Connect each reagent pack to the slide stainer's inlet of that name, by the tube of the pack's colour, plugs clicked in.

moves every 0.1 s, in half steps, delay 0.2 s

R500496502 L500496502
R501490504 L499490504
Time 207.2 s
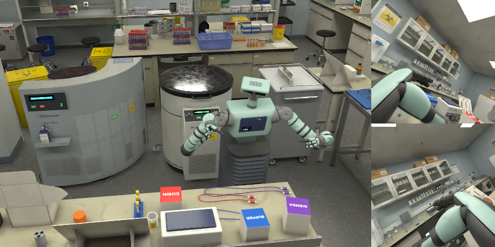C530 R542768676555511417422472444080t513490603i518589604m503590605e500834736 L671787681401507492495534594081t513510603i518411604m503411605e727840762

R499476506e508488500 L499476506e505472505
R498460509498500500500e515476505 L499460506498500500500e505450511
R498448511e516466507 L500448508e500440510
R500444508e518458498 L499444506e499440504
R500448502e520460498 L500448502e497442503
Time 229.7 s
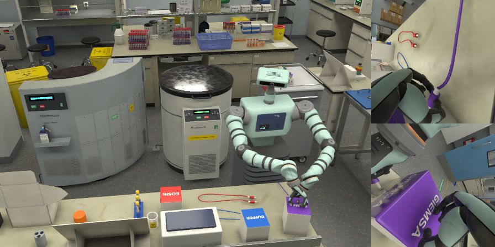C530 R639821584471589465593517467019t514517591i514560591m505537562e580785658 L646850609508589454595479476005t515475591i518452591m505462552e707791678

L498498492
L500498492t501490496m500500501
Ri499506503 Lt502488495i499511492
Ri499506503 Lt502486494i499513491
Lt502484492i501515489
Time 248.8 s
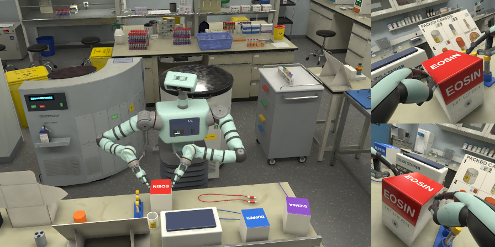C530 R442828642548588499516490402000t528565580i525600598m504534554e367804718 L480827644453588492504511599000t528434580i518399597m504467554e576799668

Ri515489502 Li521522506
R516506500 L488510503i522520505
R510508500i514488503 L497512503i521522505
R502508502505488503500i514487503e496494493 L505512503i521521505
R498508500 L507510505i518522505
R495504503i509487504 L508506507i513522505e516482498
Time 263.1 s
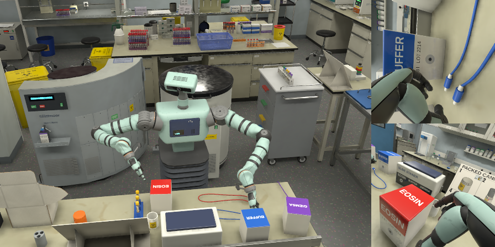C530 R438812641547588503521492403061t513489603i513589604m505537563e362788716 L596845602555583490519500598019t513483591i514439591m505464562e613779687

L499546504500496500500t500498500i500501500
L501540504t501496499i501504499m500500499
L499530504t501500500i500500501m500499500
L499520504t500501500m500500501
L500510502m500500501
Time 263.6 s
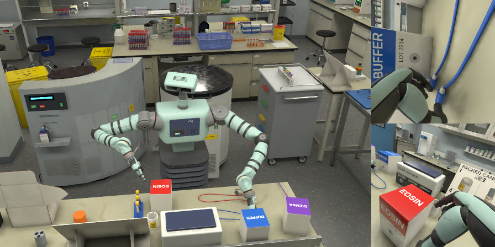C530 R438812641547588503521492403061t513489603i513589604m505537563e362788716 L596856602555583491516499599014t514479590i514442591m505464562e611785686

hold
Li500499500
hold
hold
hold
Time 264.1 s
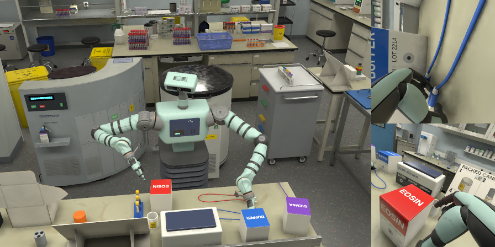C530 R438812641547588503521492403061t513489603i513589604m505537563e362788716 L596859602555583491517500599016t514481590i514441592m505463563e610787686

hold
hold
hold
hold
hold
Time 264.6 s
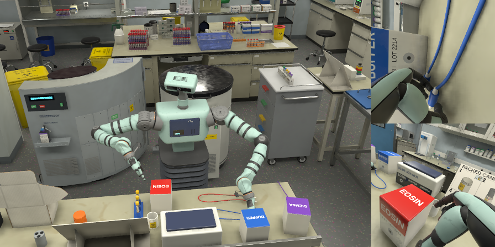C530 R438812641547588503521492403061t513489603i513589604m505537563e362788716 L596859602555583491517500599016t514481590i514440592m505463563e610787686

L500496500t500499500i500502500
L502496498t501495500i501505500
hold
Li500505500
Li500505500
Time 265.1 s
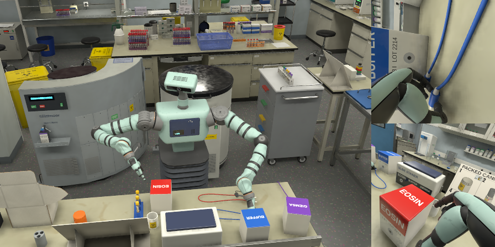C530 R438812641547588503521492403061t513489603i513589604m505537563e362788716 L596858602555583491517500599014t514479590i514443592m505463563e610787686

Lt500499500i500505500
Lt500498500i501505500
Lt500497500
Lt501493497i502508496m500500499
Lt502485491i503515489m500500497
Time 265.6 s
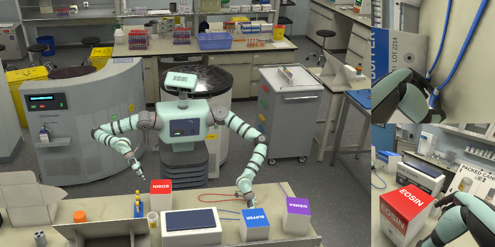C530 R438812641547588503521492403061t513489603i513589604m505537563e362788716 L596858602555583491517500599006t515475591i515450592m505463563e610787686

Lt503478486i505520483
Lt502479487i504520484m500500497
Lt503478487i505522484m500500497
Lt502479488i504520486
Lt502484491i504517489m500500497
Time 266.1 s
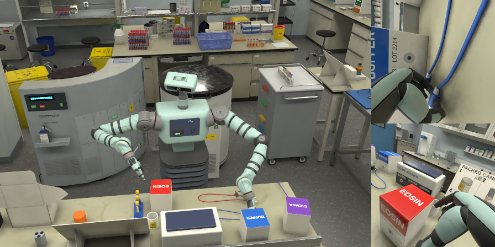C530 R438812641547588503521492403061t513489603i513589604m505537563e362788716 L596858602555583491517500599004t515474590i515450592m505463559e610787686

Lt501488494i503513492
Lt500490495i502512493m500500497
hold
Lm500500498
hold
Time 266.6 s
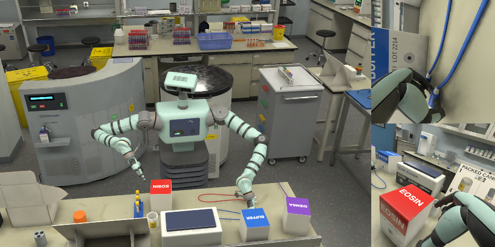C530 R438812641547588503521492403061t513489603i513589604m505537563e362788716 L596858602555583491517500599004t515473590i517451592m505463555e610787686

Lt503488494i500514491m500499499
Lt504485493i500516490m500499499
Lt504484491i501517488
Lt503483491
hold
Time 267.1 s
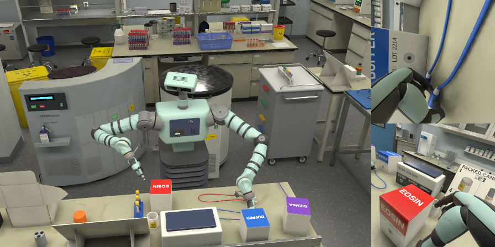C530 R438812641547588503521492403061t513489603i513589604m505537563e362788716 L596858602555583491517500599004t515474590i515451592m505462553e610787686

hold
hold
hold
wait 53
L493466504
L481436506e510464498
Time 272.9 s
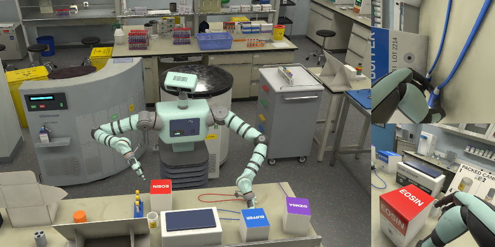C530 R438812641547588503521492403061t513489603i513589604m505537563e362788716 L596858602555583491517500599004t515474590i516451592m505462553e610787686

L465418508500502500500t502482491i503518487e509456496
L451412509500508500500t502480489i504519485e507454496
L441410511500518500500t503478487i505521483
L439410512502526502500
L437412512503528503500
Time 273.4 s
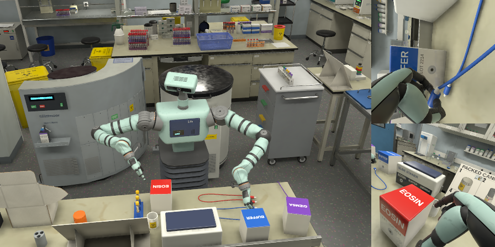C530 R438812641547588503521492403061t513489603i513589604m505537563e362788716 L588843603555583489520500598004t515474590i516451592m505462553e612778685

L436414514502530502500
L436414514502530502500
L435414512502530502500
L435414512503530503500
L436414514503532503500
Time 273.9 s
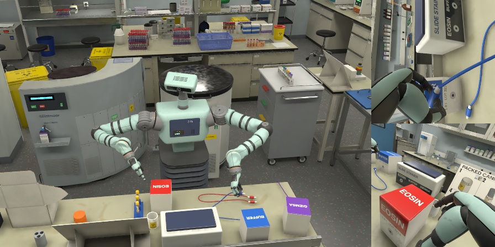C530 R438812641547588503521492403061t513489603i513589604m505537563e362788716 L569817606548584475547499588004t517473590i515451592m505462553e613766686

L434414515502532502500
L431416513502530502500
L429420512503530503500e478456484
L427424512503530503500
L423428513503530503500
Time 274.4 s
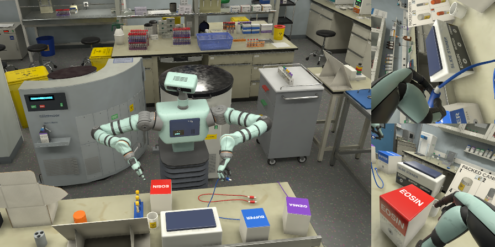C530 R438812641547588503521492403061t513489603i513589604m505537563e362788716 L550795609538585464571498571004t517473590i515452592m505462553e610755684

L419434514503530503500
L415438513500530502500
L415442513500530502500
L413446513503530503500
L410452512503532503500
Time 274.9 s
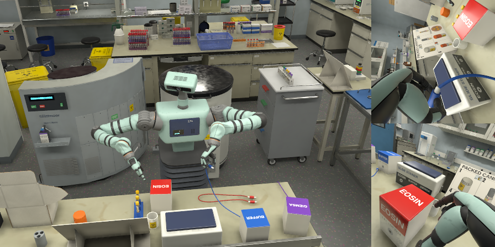C530 R438812641547588503521492403061t513489603i513589604m505537563e362788716 L527777612525586457588498548004t517473590i515452592m505462553e601746677

L408458510500532502500
L407472506500530502500
L418508498501526504500
L434546488501524504500
L465578481
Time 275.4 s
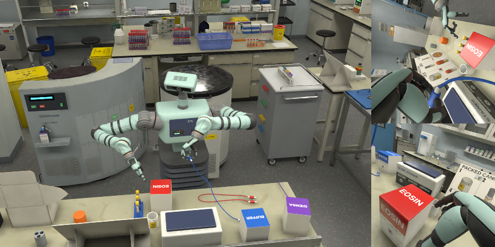C530 R438812641547588503521492403061t513489603i513589604m505537563e362788716 L501767613511588454598499520004t517473590i515452592m505462553e585742668

L495594477
L511600475
L515600476
L515598476t500478487i505521483
L514598479
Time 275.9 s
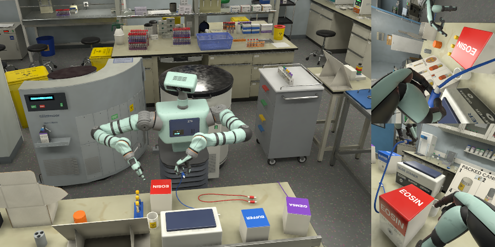C530 R438812641547588503521492403061t513489603i513589604m505537563e362788716 L494791606506588453599500512004t517473590i515452592m505462553e579757662

L513598477
L513594477
L512584481
L511572485498502500500
L510560488
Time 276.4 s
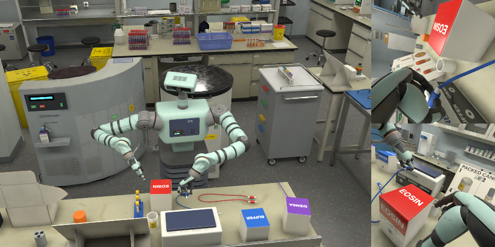C530 R438812641547588503521492403061t513489603i513589604m505537563e362788716 L498819599506588454599500512004t516473590i515451592m505462553e579775662

L508546490
L505524495
hold
hold
hold
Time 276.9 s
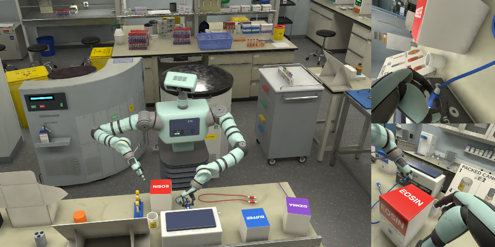C530 R438812641547588503521492403061t513489603i513589604m505537563e362788716 L499832596505588453599500511004t516473590i515451592m505462553e577784663

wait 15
L502522500502504500500
L502548498504506501500
L501556496504508501500
L501556496504510501500
L502548491
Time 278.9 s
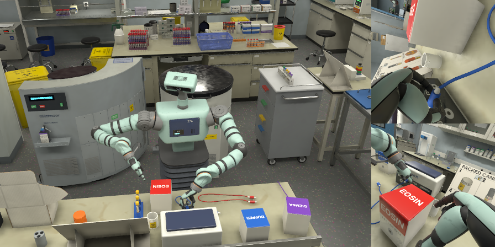C530 R438812642547588503521492403061t513489603i513589604m505537563e362788716 L499837596504589454600500509004t516473590i515451592m505462553e575788663

L503536487500502500500
L502520483500502500500
L503510485
L504502491
hold
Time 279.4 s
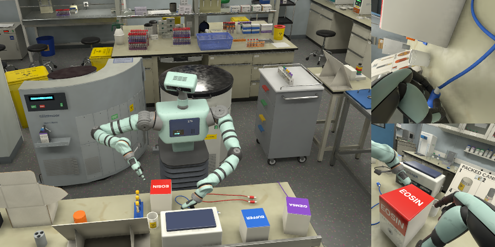C530 R438812641547588503521492403061t513489603i513589604m505537563e362788716 L499850592501590457600500503004t516473590i515451592m505462553e568795664

hold
hold
hold
hold
hold
Lt501479487i505521481
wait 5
L502496500
L503496495
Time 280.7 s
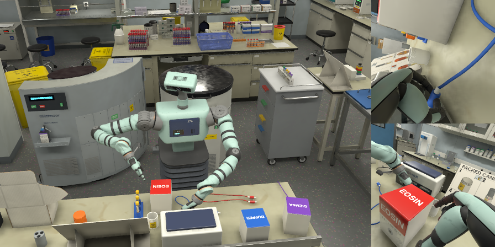C530 R438812641547588503521492403061t513489603i513589604m505537563e362788716 L499850590501590456600500504004t516473590i515451592m505462553e567795664

L503496495
L503496495
L503496495
L501494496
hold
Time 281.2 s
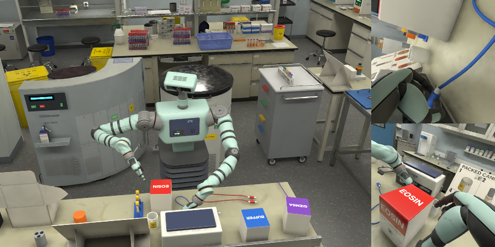C530 R438812641547588503521492403061t513489603i513589604m505537563e362788716 L500850589501590457600500504004t516473590i516451592m505462553e565795664

hold
hold
hold
L502496500
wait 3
L503494495500504500500
L504494491500508500500
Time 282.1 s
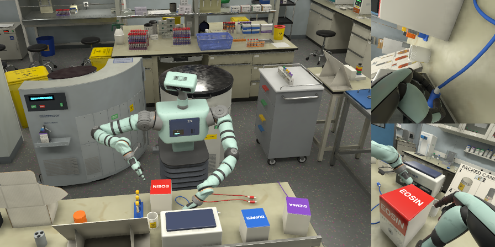C530 R438812642547588503521492403061t513489603i513589604m505537563e362788716 L500850588501590456600500504004t516473590i516451592m505462553e564795663

L506494488500510500500
L506494488500510500500
L505494487498510500500
L507494484498508500500
L506496482500508500500
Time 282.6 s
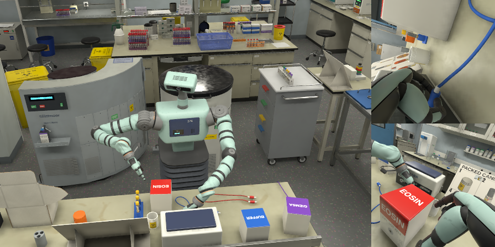C530 R438812642547588503521492403061t513489603i513589604m505537563e362788716 L500850587498590457600500495004t517473590i516451592m505462553e561795663

L507496484500508500500
Lt499478487i504520485
L508496490500502500500
hold
hold
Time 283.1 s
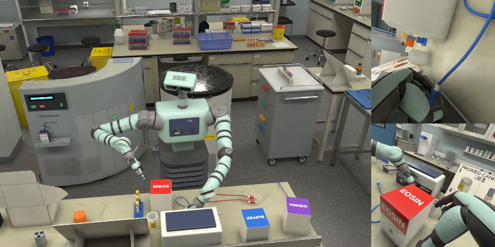C530 R437812642547588503521492403061t513489603i513589604m505537563e362788716 L500850585495590457599500489003t520472589i516451591m505462553e555795662

hold
hold
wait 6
L507496494500492500500
L504496499500486500500
L502496502500484500500e530496497
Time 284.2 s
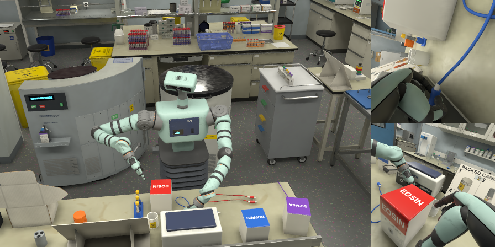C530 R438812642547588503521492403061t513489603i513589604m505537563e362788716 L500849585495590457599500488003t520472590i516451591m505462553e555794662

L502496508500484500500
L502496508
hold
Li505522483
L501496504
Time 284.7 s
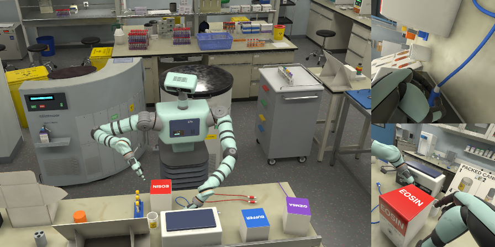C530 R438812641547588503521492403061t513489603i513589604m505537563e362788716 L500850585501590456600499500003t518472590i516451592m505462553e562794662

hold
hold
hold
L501496504500498500500
hold
hold
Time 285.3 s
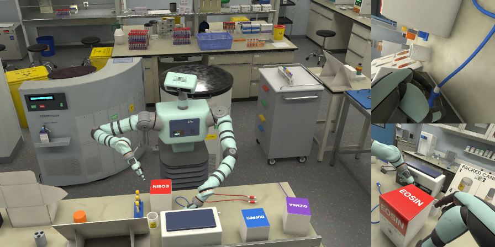C530 R438812641547588503521492403061t513489603i513589604m505537563e362788716 L500850586501590456600500500003t517472590i515451592m505462553e562794662

hold
Lt502479485i505521483
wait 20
Lt502479486i505521484
hold
hold
hold
hold
hold
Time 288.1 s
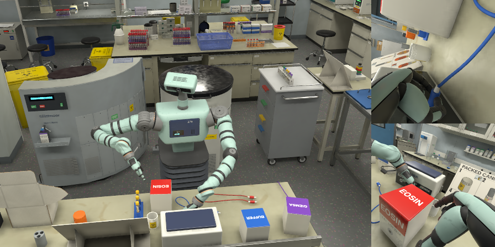C530 R438812641547588503521492403061t513489603i513589604m505537563e362788716 L500850586501590457600499501003t518472590i515451592m505462553e562794662

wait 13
Lt503479486
hold
hold
hold
hold
hold
hold
hold
hold
hold
hold
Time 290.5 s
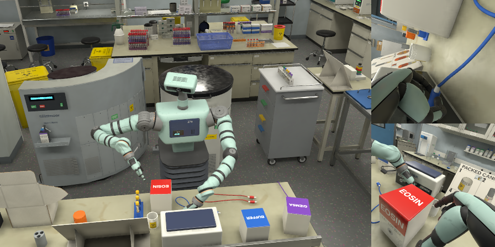C530 R438812641547588503521492403061t513489603i513589604m505537563e362788716 L500850586501590457600499501003t519472590i515451592m505462553e562794662

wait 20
R501492504i500498501 Lt503480488i505520485
R501474504t500506501i499490498 L503496503t501490495i502511494
R503456503t500509499i499483490 L504496501500500500500t499500500i500501500
R502452502t500512495i500486488 Lt500501500i500499500
R502458502t500513488i501490489 L504496501t500501500i500499500
R502474502t500511488i501490495 Lt500502499i500498499
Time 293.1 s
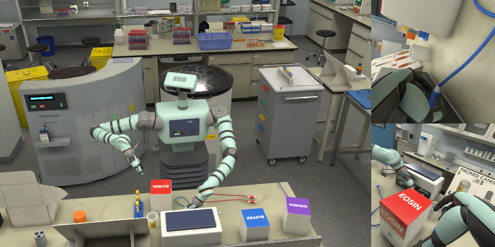C530 R438806642547588503521492403045t513497604i512573599m505537563e361784715 L500849586501590457600499500005t518474590i515450592m505462553e562794662

Rt500511491i500497498 L500492502t500503499i500497499
Rt500510496i500496500 L497472513498492498500t498508501i499490499m500501504
Rt500501500i501495499m500500499 L494454526498482498500t497508501i499490500m500501506
Rt500507499i502487497m500500498 L489448535498472498500t496505501i499493500m500501506
Rt501502499i500499500m500499500 L484448538498466498500m500500505
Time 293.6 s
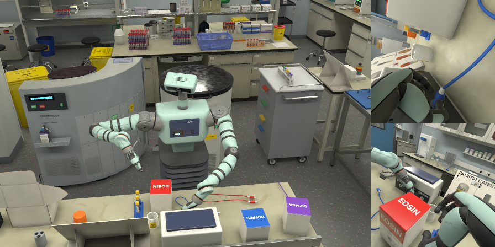C530 R438802641547588503521492403023t513515591i513564591m505537563e360781714 L500846587504590456600499505015t517480590i514442592m505463555e564792662

Rt501507498i501496499m500500499 L480450537498464498500t498500500m500500504
Rt501500500i499505502m500500501 L477452536498464498500i500501500
L477452536496464499500
L477452534496462499500
L475452534496462499500
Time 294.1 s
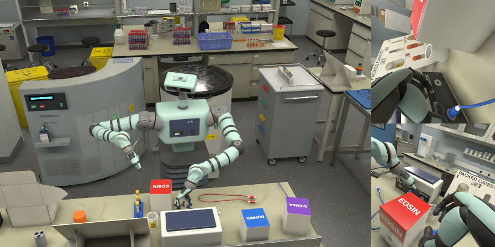C530 R438802641547588503521492403016t514519590i514559591m505536562e361781714 L495833596520588457593497536019t514483591i514438592m505464562e570780660

Ri500501500 L475454536498464498500
L475454536497464497500
L473454537495462497500
L473454535495462497500
L473454535497464497500
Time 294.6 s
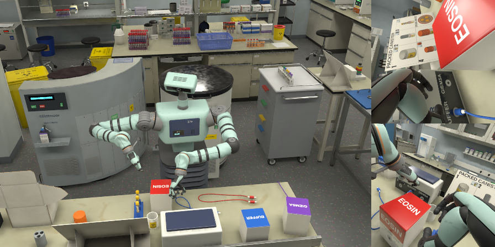C530 R438802641547588503521492403019t514518590i514562592m505536562e360781714 L488820606535586463575498566019t514483591i514439592m505464562e563775658

L473456535498464498500
L475456534498464498500
L476460532497466497500
L480466529497470497500
L488478519498482498500
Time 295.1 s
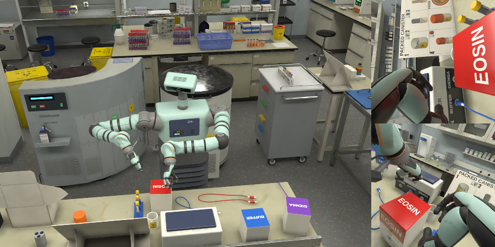C530 R438802641547588503521492403019t514518590i514562592m505536562e360781714 L481809615548584474548500588019t514483591i514439592m505464562e547766657

hold
hold
hold
hold
hold
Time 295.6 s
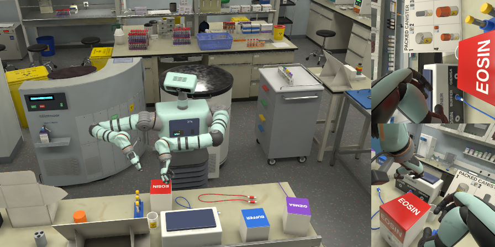C530 R438802641547588503521492403019t514518590i514562592m505536562e360781714 L479805618552583479538500592019t514483591i514439592m505464562e539762658

B502506500
B505518500
B507530500
B510541500
B513550500
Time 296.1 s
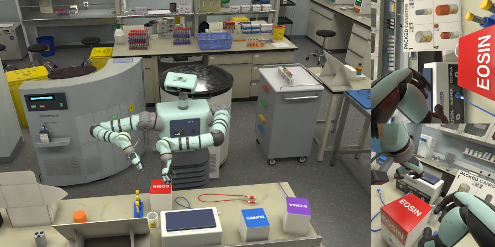C530 R439802641548588503521492403019t514518590i514562592m505536562e364780713 L480805617552582478538500592019t514483591i514439592m505464562e543762657

B514556500
B515559500
B515560500
B514557500
B513552500
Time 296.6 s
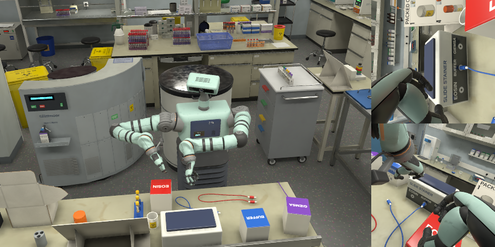C530 R473802638547588503521492403019t514518590i514562592m505536562e392780710 L515805614551583479538500592019t514483591i514439592m505464562e572762654

B511544500
B509534500
B506522500
B502510500
hold
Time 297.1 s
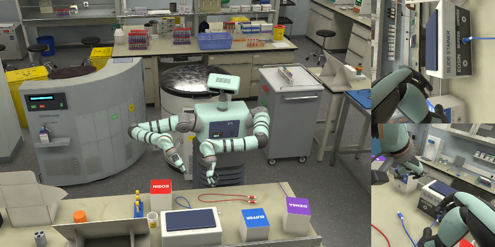C530 R499802635546589503521492403019t514518590i514562592m505536562e419781708 L540805611551583479538500592019t514483591i514439592m505464562e598762652

hold
hold
hold
hold
hold
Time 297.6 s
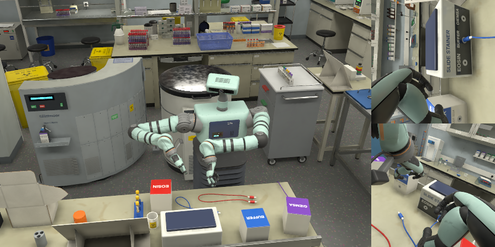C530 R498802635547588503521492403019t514518590i514562592m505536562e422781708 L539805611552583478538500592019t514483591i514439592m505464562e600762651

hold
hold
hold
L502526502
L504556501
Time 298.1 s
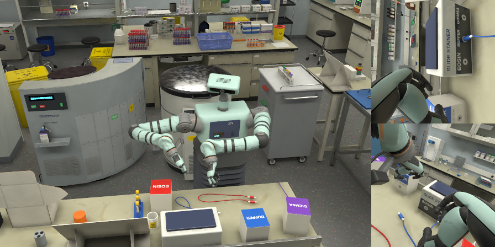C530 R499802635547588503521492403019t514518590i514562592m505536562e422781708 L540805611552583479538500592019t514483591i514439592m505464562e601762651

L504574501
L504586501
L503588503
L503584503
L503576503
